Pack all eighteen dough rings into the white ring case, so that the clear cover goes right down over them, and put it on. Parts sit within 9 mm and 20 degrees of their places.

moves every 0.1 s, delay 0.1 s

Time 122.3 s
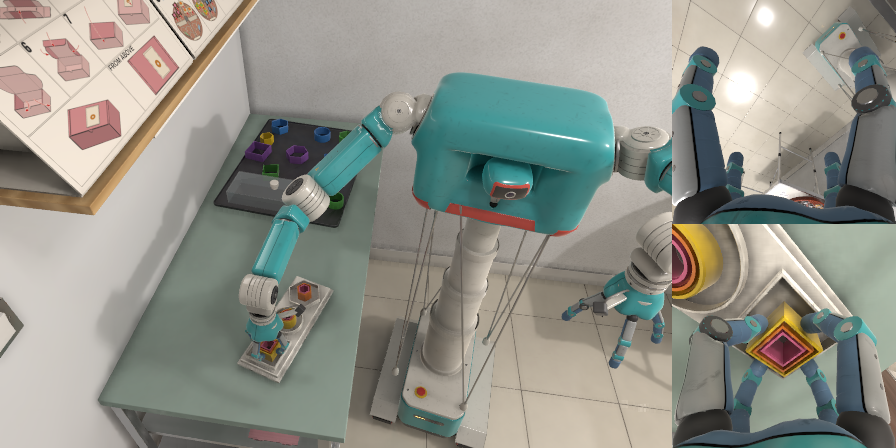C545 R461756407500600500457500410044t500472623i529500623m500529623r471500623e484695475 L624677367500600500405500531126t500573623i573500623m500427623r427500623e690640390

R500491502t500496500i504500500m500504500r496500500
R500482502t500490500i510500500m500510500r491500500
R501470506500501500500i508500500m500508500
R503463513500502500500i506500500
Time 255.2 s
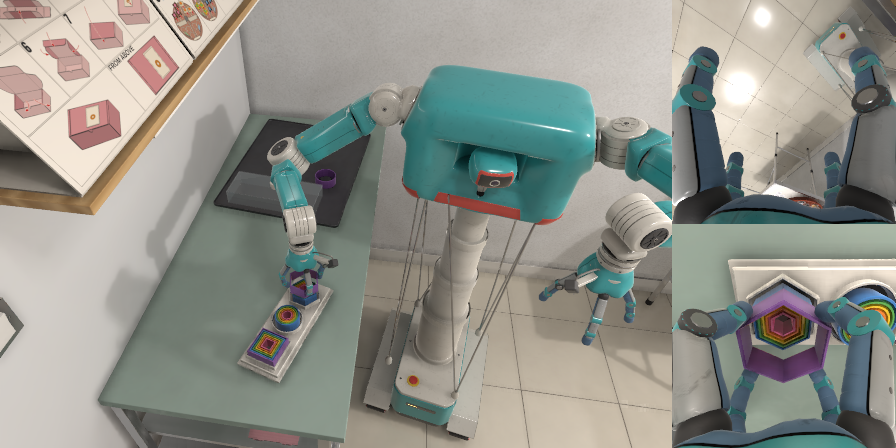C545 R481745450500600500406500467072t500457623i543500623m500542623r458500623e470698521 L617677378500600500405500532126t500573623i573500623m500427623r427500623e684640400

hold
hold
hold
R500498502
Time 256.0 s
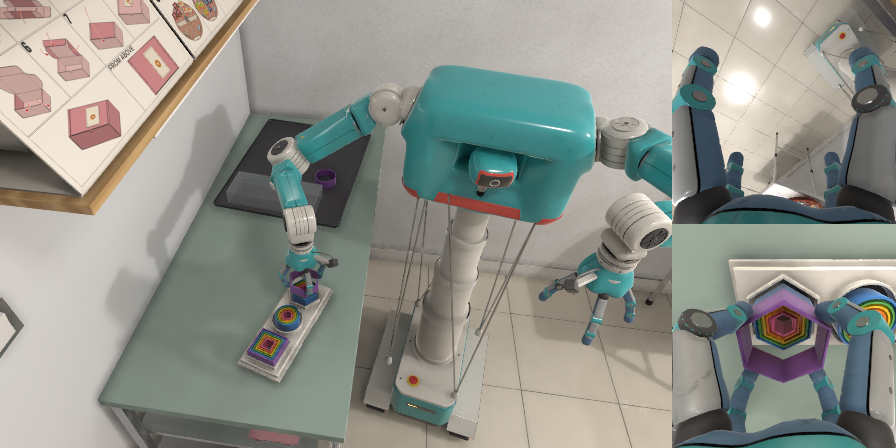C545 R481745450500600500406500466072t500457623i543500623m500542623r458500623e470698521 L617677378500600500405500532126t500573623i573500623m500427623r427500623e684640400

R500507502
R500510501
R500510501
R500511501
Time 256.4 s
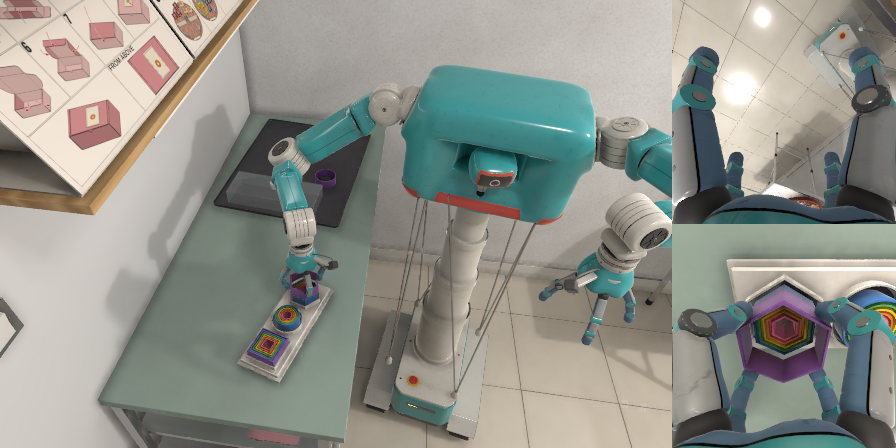C545 R481748450500600500406500466072t500457623i543500623m500542623r458500623e470699522 L617677378500600500405500532126t500573623i573500623m500427623r427500623e684640400

R500510501
R500510500
R500509500
R501508501
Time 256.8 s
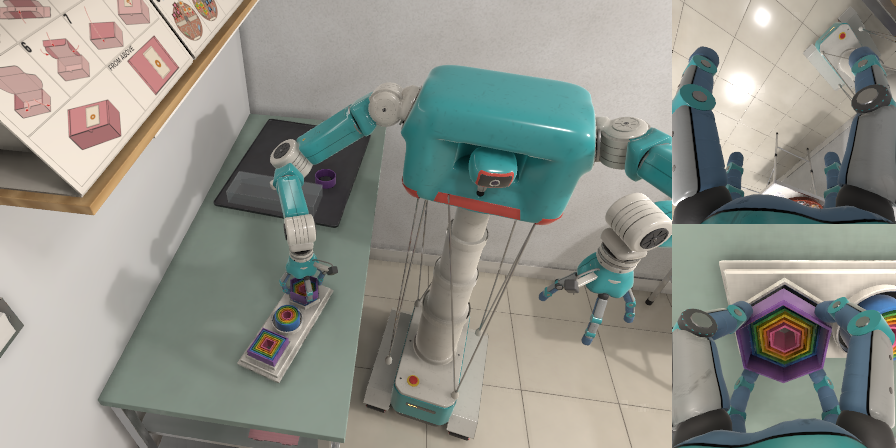C545 R481753450500600500406500466072t500457623i543500623m500542623r458500623e471701522 L617677378500600500405500532126t500573623i573500623m500427623r427500623e684640400

R501507501
hold
R500500501
hold
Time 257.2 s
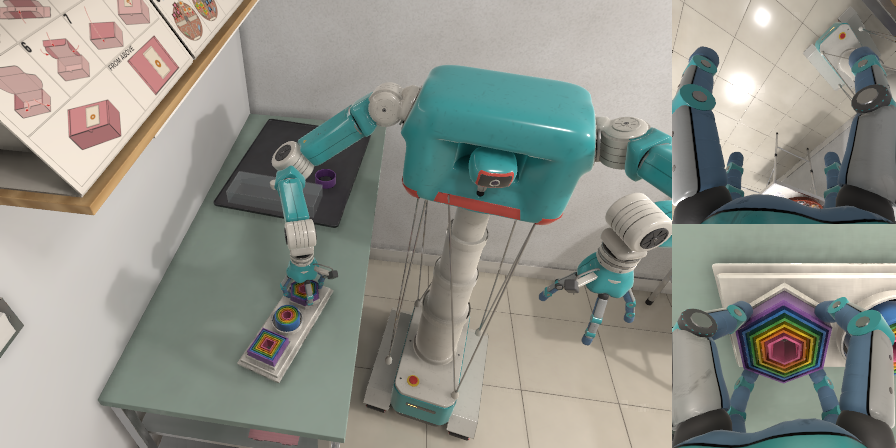C545 R481756450500600500406500466072t500457623i543500623m500542623r458500623e472702522 L617677378500600500405500532126t500573623i573500623m500427623r427500623e684640400

hold
Rt500506499i491500499m501491499r509500499
Rt500499500i499500500m500499500r500500501
R500499501t500499500i501500500m500501500r499500500
R500497501t500498500i502500500m500503500r498500500
R500491501t500497500i503500500m500504500r497500500
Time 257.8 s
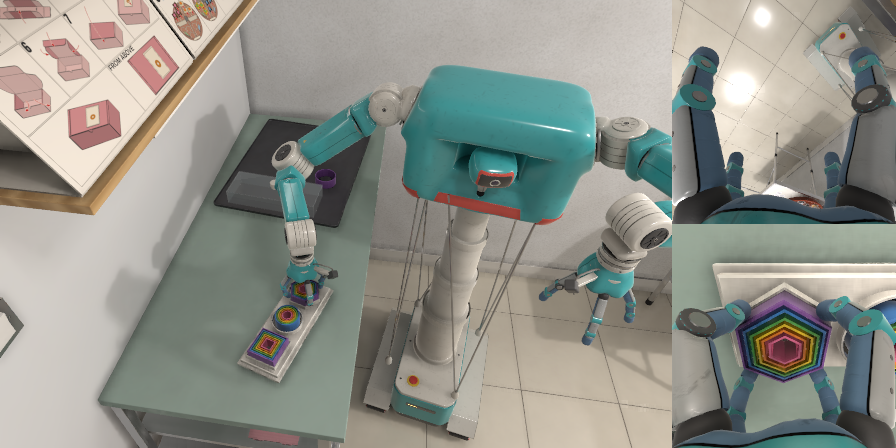C545 R481756450500600500406500466075t500455623i544500623m500544623r456500623e472702522 L617677378500600500405500532126t500573623i573500623m500427623r427500623e684640400

R500483501t500492500i508500500m500509500r492500500
R499472504t500494500
R498464510i505500500m500505500
R494469526
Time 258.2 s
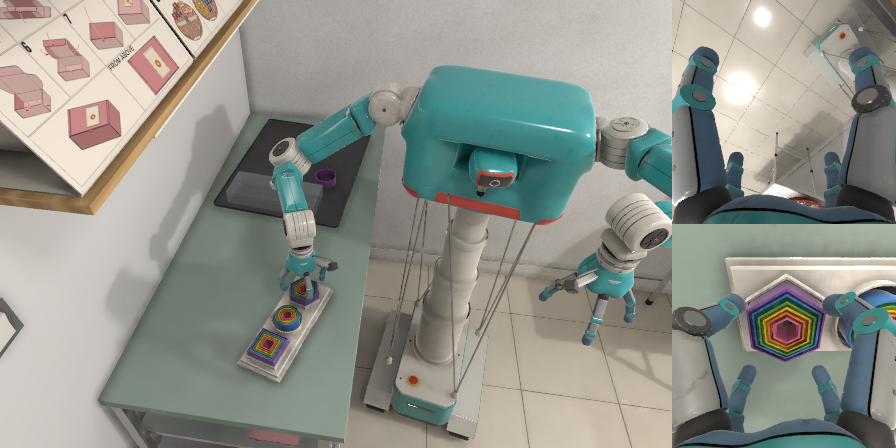C545 R480747451500600499406499466089t500448623i551500623m500551623r449500623e471700523 L617677378500600500405500532126t500573623i573500623m500427623r427500623e684640400

R491479541
R489489549
R487495551
R485498551
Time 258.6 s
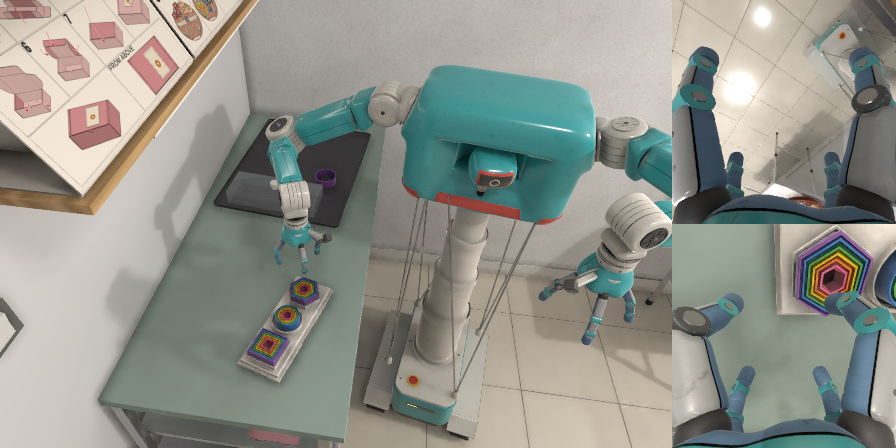C545 R476740469500600499406499466090t500448623i552500623m500552623r448500623e467691538 L617677378501600500405500532126t500573623i573500623m500427623r427500623e684640400

R485499550
R484499550
R483500550
R483500550
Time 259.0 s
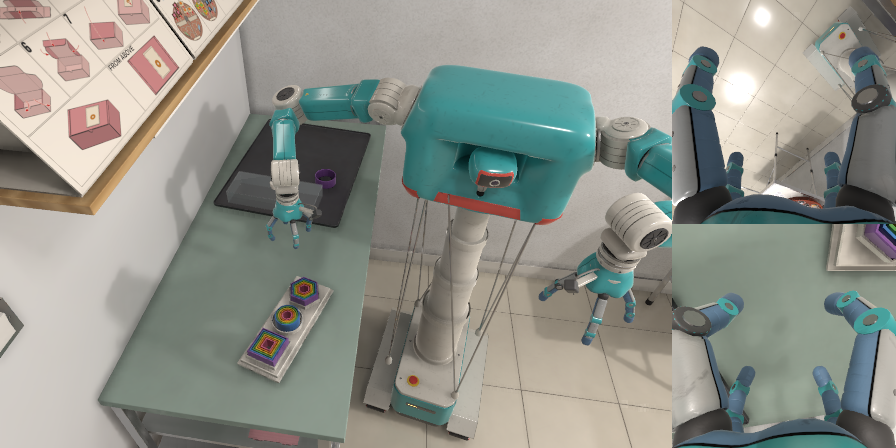C545 R469739491500600499406500466090t500448623i552500623m500552623r448500623e470680561 L617677378501600500405500532126t500573623i573500623m500427623r427500623e684640400

R484499550501501500500
R486499551
R490500552e534496539
R494500552e541508536
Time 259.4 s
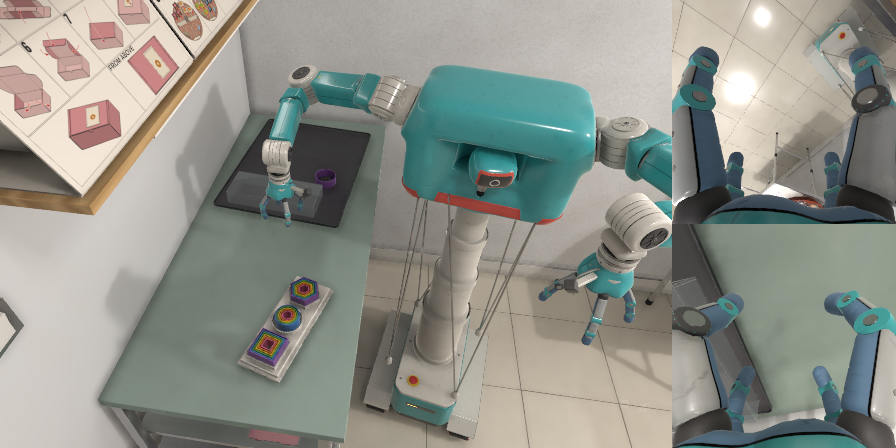C545 R463739513500600500406500466090t500448623i552500623m500552623r448500623e481673580 L617677378501600500405500532126t500573623i573500623m500427623r427500623e684640400

R497499553e549519533
R502499552500500501500e553524527
R506500552e555525521
R510500551e555524515
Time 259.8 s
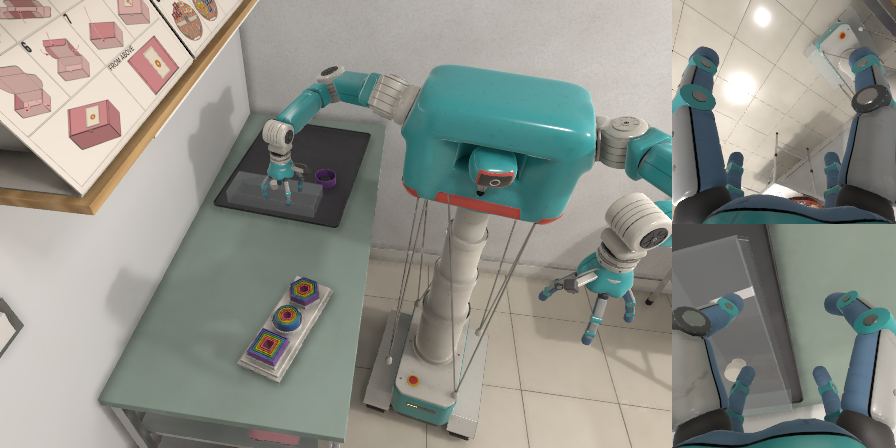C545 R462739536500600499406500466090t500448623i552500623m500552623r448500623e502679594 L617677378501600500405500532126t500573623i573500623m500427623r427500623e684640400

R514499550e555522509
R518499549e554519504
R521500547e552514502
R524500545e550508500
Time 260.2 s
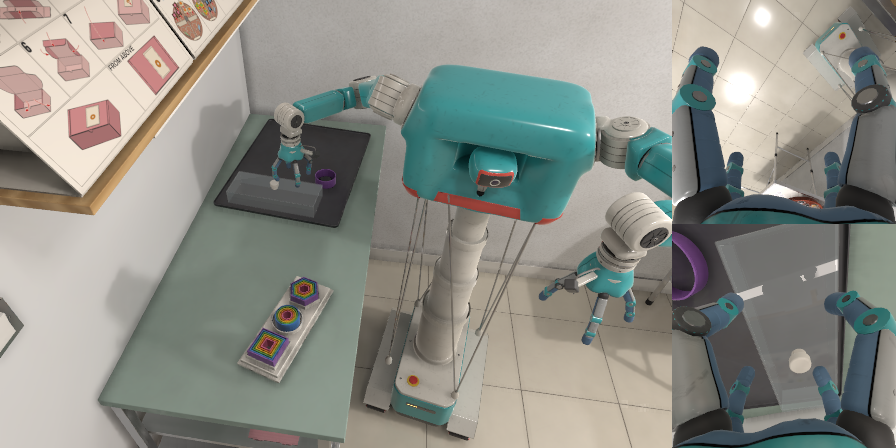C545 R469739558500600499406499467090t500448623i552500623m500552623r448500623e526689599 L617677378500600500405500532126t500573623i573500623m500427623r427500623e684640400

R528499544e550509495
R532500541e551512489
R535503536e548513484
R535509523e544512481
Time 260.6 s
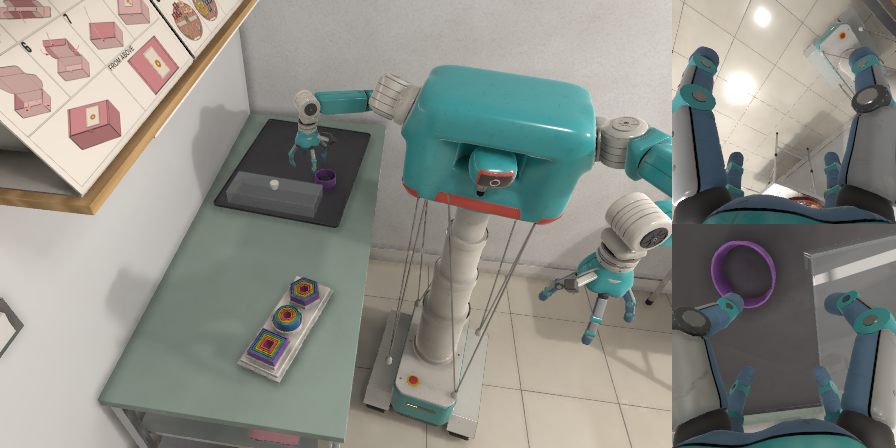C545 R482740577500600499406499466090t500448623i552500623m500552623r448500623e549693597 L617677378501600500405500532126t500573623i573500623m500427623r427500623e684640400

R532515511e538514478
R521517504e524516479
R510515501e511513486
R503508500
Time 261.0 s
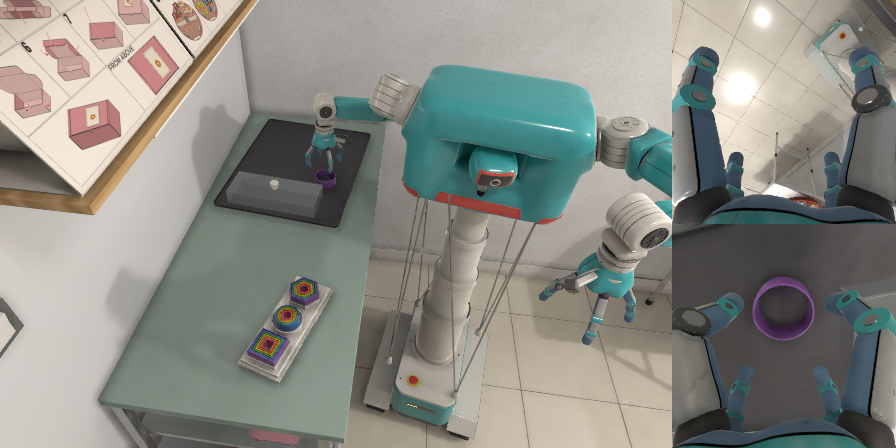C545 R493746581500600499406500466090t500448623i552500623m500552623r448500623e565699588 L617677378500600500405500532126t500573623i573500623m500427623r427500623e684640400

R500502500
hold
hold
hold
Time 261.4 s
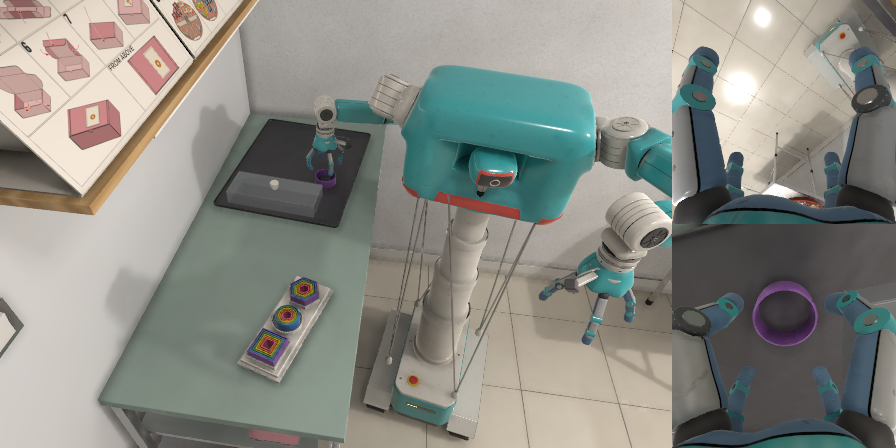C545 R494748581500600500406500466090t500448623i552500623m500552623r448500623e566701586 L617677378500600500405500532126t500573623i573500623m500427623r427500623e684640400

hold
hold
R500500500
hold
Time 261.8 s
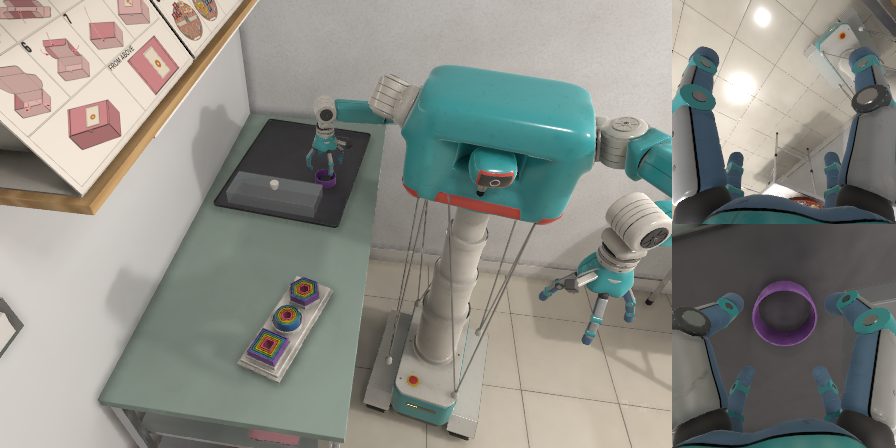C545 R494748581500600500406500466090t500448623i552500623m500552623r448500623e566701586 L617677378500600500405500532126t500573623i573500623m500427623r427500623e684640400

hold
R500499500
hold
R500502500t500503500i498500500m500498500r502500500
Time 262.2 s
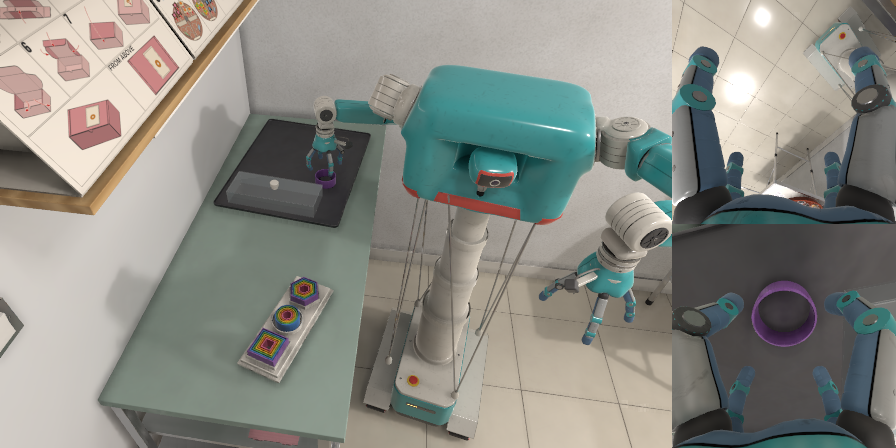C545 R494748581500600500406500466090t500448623i552500623m500552623r448500623e566701586 L617677378500600500405500532126t500573623i573500623m500427623r427500623e684640400

R500509499t500508500i491500500m500491500r508500500
R501516499t500503500i498500500m500498500r502500500
R501522500t500506500i492500500m500492500r508500500
R500522500t500498500i502500500m500502500r499500500
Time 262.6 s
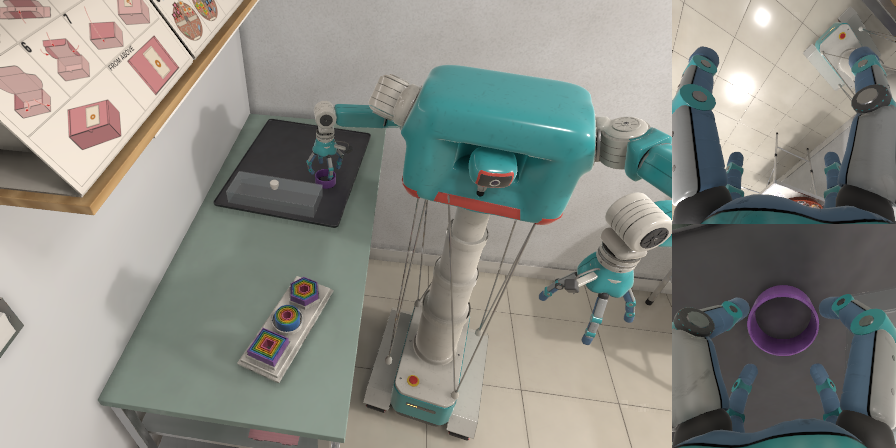C545 R494754581500600500406500466081t500453623i547500623m500547623r452500623e566702585 L617677378500600500405500532126t500573623i573500623m500427623r427500623e684640400

R500518500
R500511500
hold
hold
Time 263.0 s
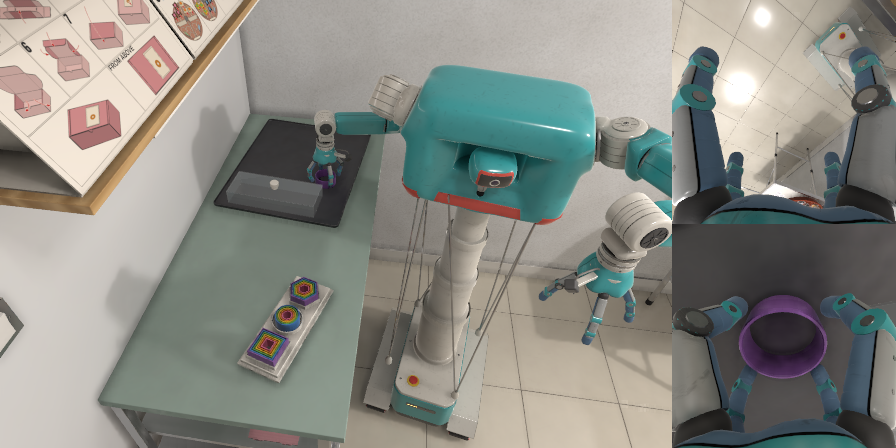C545 R494761581500600500406500466083t500452623i548500623m500548623r452500623e566705583 L617677378500600500405500532126t500573623i573500623m500427623r427500623e684640400

hold
Rt500508500i492500500m500492500r508500500
Rt500502500i496500500m500497500r503500500
Rt500506499i490500499m500490499r509500499
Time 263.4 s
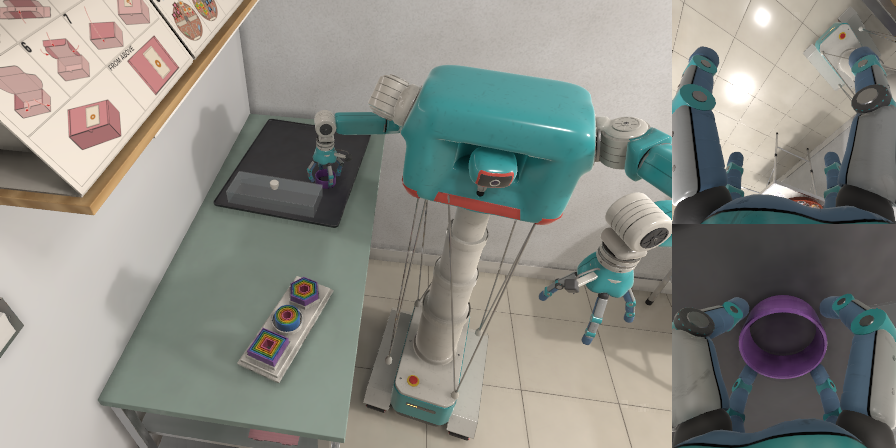C545 R494761581500600500406500466077t500455623i546500623m500546623r455500623e566705583 L617677378500600500405500532126t500573623i573500623m500427623r427500623e684640400

Rt500505500i495500500m500495500r505500500
Ri495500500m500495500r505500500
R500498500t500501500i497500500r503500500
R500491500t500505499i490500498m500490498r510500498
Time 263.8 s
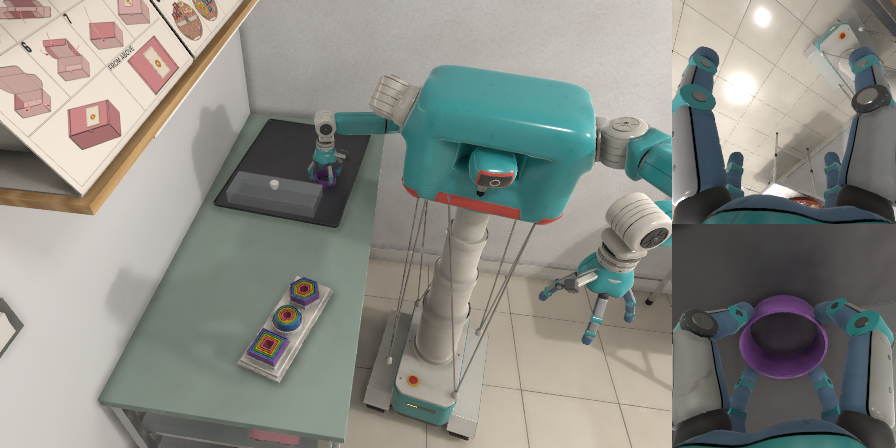C545 R494760581500600500406500466070t500458623i542500623m500542623r458500623e566705583 L617677378500600500405500532126t500573623i573500623m500427623r427500623e684640400

R500482501t500510498i483500497m500483497r517500497
R500470501t500512498i481500496m500482496r519500496
R498461500t500512498e495490510
R486460499
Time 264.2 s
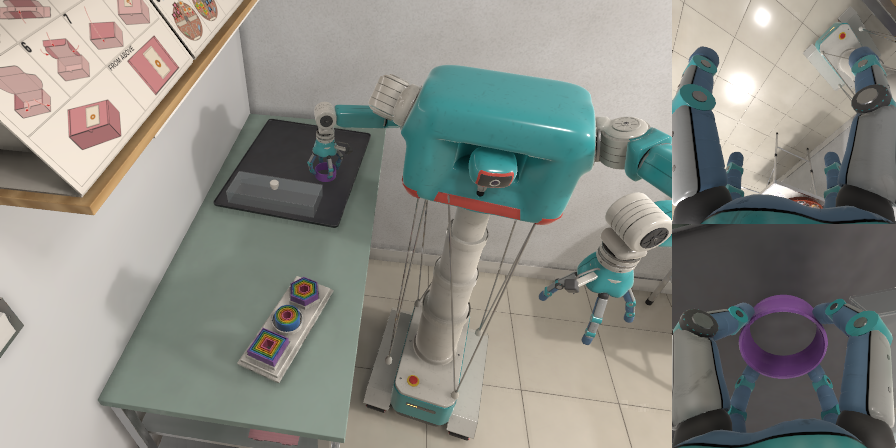C545 R494751581500600500406500466067t500459623i540500623m500540623r459500623e566702585 L617677378500600500405500532126t500573623i573500623m500427623r427500623e684640400

R473465495
R465478483
R462489472
R465496463
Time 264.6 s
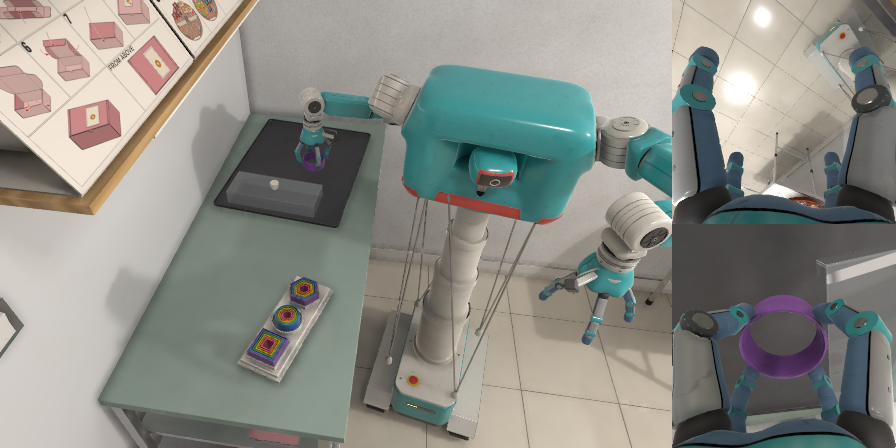C545 R482739576500600500406500466067t500459623i540500623m500540623r459500623e554700591 L617677378500600500405500532126t500573623i573500623m500427623r427500623e684640400

R469498459e453503501
R473499456e454493505
R477499454e454490502
R481499452e453488499
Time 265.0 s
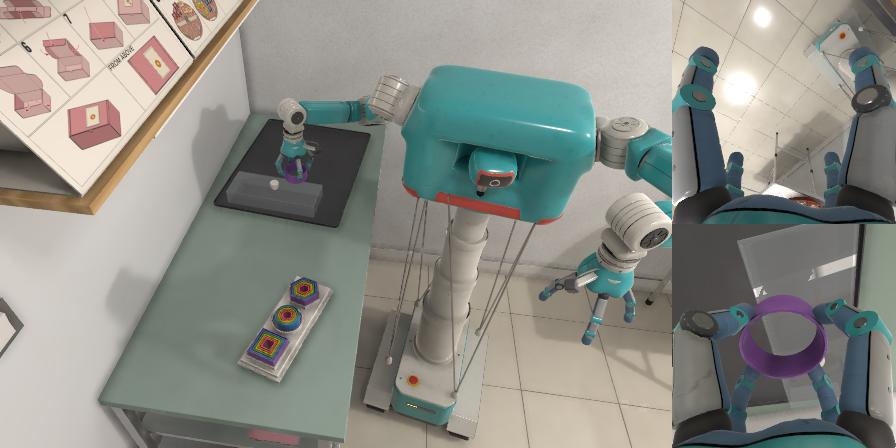C545 R468738557500600500406500467067t500459623i540500623m500540623r459500623e532701592 L617677378500600500405500532126t500573623i573500623m500427623r427500623e684640400

R485499451e453489495
R488499449e453491490
R492498449e454490486
R496498449e454485484
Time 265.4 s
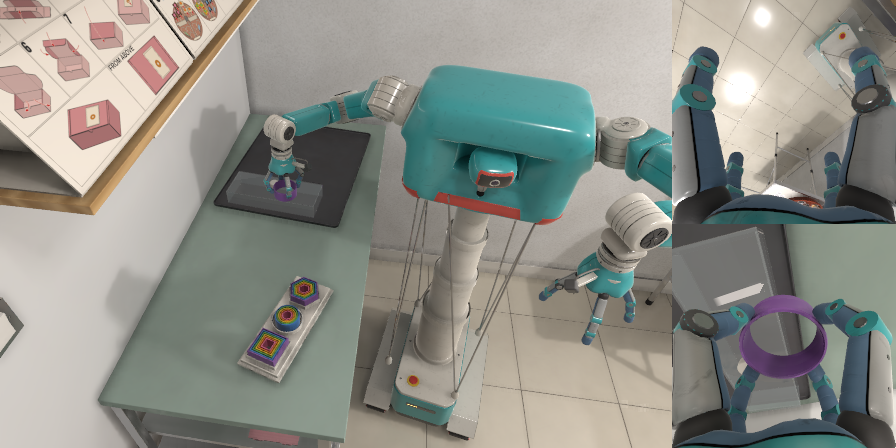C545 R462738535500600500406500466067t500459623i540500623m500540623r459500623e511697590 L617677378500600500405500532126t500573623i573500623m500427623r427500623e684640400

R500499449e455486480
R505499448e457488475
R508498449e463497469
R510498449499500499500e468504464
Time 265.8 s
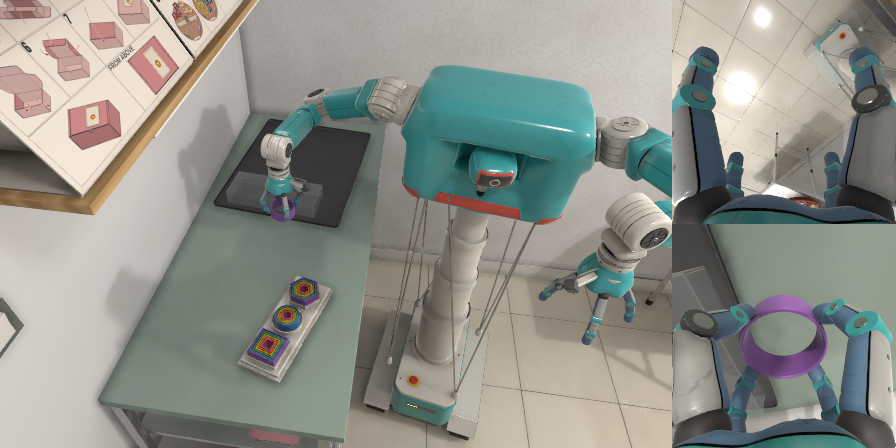C545 R463738512499600500406499467067t500459623i540500623m500540623r459500623e491691581 L617677378500600500405500532126t500573623i573500623m500427623r427500623e684640400

R511499449e467499461
R511499449e469499457
R510498450e477507454
R510498449500499500500e479505450
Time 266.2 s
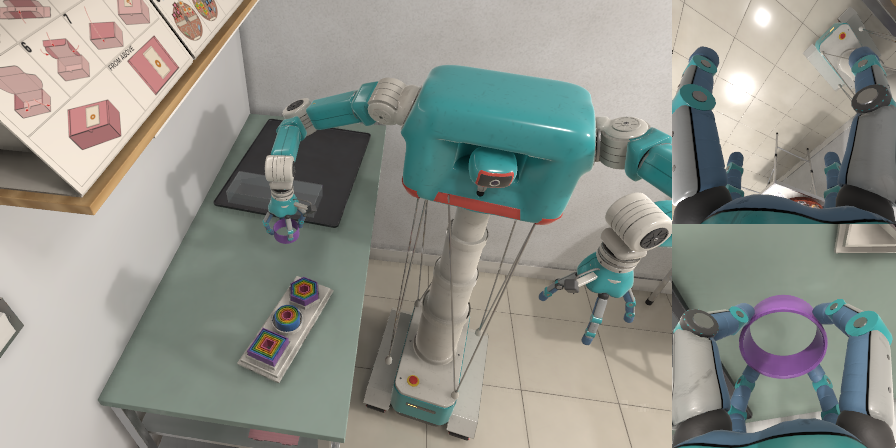C545 R467738489500600500406500467067t500459623i540500623m500540623r459500623e477691564 L617677378500600500405500532126t500573623i573500623m500427623r427500623e684640400

R509498449e480501449
R506498449e486505449
R505499448e490504448
R504499448e493500448
